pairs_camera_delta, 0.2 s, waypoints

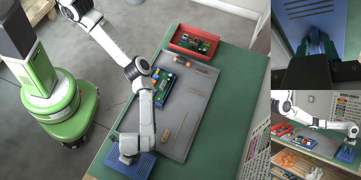R -24 312 1139, 1 51 86, -45 77 -45, 36. Base. Camera 1187, -1 -51 -86

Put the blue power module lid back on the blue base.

position x=+1 y=+0 z=+0 grip=-36 | base forward=+0 left=+0 turn_left=+0.0
